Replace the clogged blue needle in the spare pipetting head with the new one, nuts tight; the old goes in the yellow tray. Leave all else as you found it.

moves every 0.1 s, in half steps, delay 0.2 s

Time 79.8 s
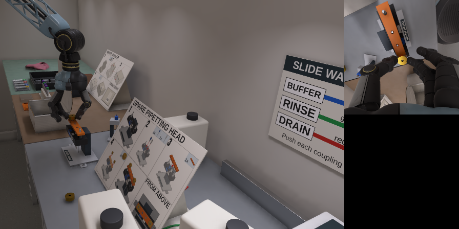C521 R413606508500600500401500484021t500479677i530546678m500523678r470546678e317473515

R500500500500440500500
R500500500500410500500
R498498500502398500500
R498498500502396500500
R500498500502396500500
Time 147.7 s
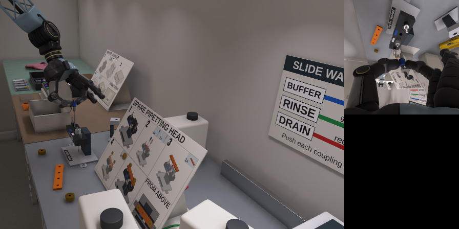C521 R418594499546584471563492577012t500483657i530604671m500518659r470604672e316452481

R500534500
R502540502
R500546500
R498546500
R498544500
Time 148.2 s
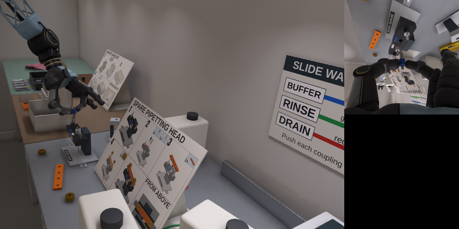C521 R418602499546584472563491577012t500483657i530605671m500518659r470604671e319455486

R500540500
R500536498
R500530500
R498526500
R500524500
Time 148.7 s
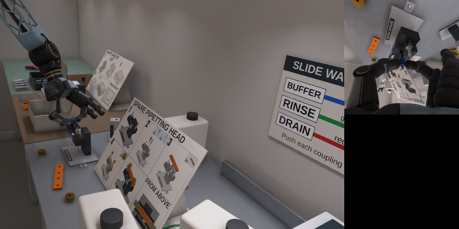C521 R418611499546584472563491577012t500483657i530605671m500518659r470604671e322460491

R500520498
R500516500
R498508500
hold
hold
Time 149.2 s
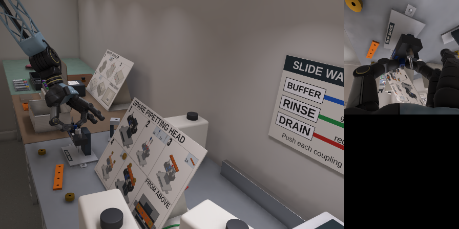C521 R418617499546584472563491577012t500483657i530605671m500518659r470604671e324463495

Rt500501499m500498499
Rt500499500m500499500
Rm500501500
Rt500499500
Rt500499500m500501500
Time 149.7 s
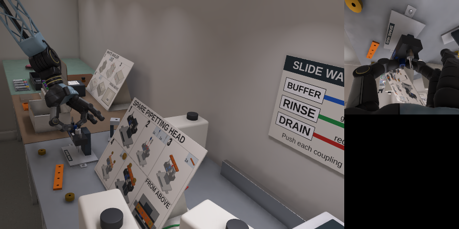C521 R418617499546584472563491577013t500482658i530605671m500519660r470604671e324463495

Rt500498500m500501500
Rt500494500i500501499m500505500r500501499
Rt500488501i500510493m500507500r500511493
Rt500487501i500514490r500514491
Rt500489501i500515489m500502500r500513491
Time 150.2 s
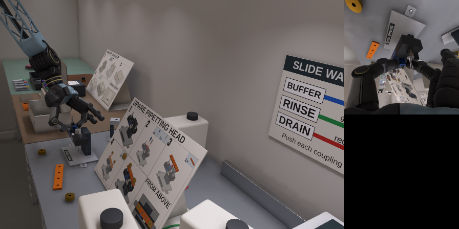C521 R418617499546584472563491577020t500479657i530605671m500522660r470605671e324463495

Rt500492500i500511492r500511492
Ri500506496r500507494
Rt500501500i500504497r500505496
Rt500504500
Rt500505500
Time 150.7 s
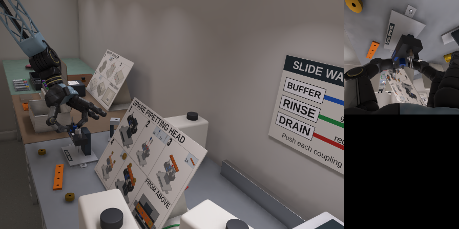C521 R418617499546584472563491577036t500467657i530624658m500526660r470623658e324463495

Ri500503497
R500490500
R502476500t500502500r500500499
R502462500
R500458498r500501499
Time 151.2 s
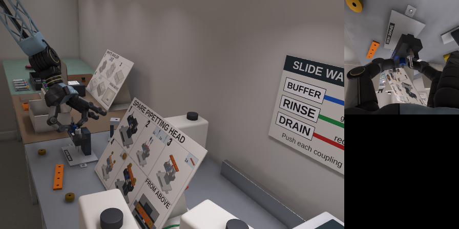C521 R418615499546584472563491577031t500471658i530622659m500526660r470624658e323462494

R500452496496490504500
R496446494485470511500
R491444483479454518500
R484452469476448522500
R481460456478448524500
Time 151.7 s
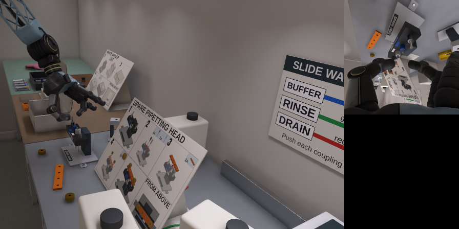C521 R417602497546585473548502587030t500472658i530622659m500526660r470625657e319455483

R480468452480448527500
R482480448482448527500
R486494447486450527500
R488502445488450525500
R490506445488452525500
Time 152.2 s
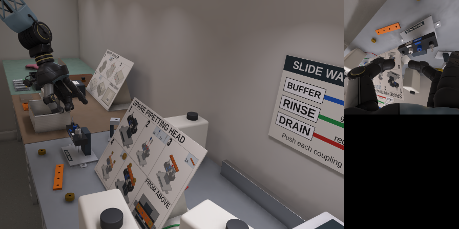C521 R412596486538590478502523597030t500472658i530622659m500526660r470625657e317448465

R494512445490452525500
R502518450492452525500
R506520448494450524500
R508524450496450524500
R509534455498448524500
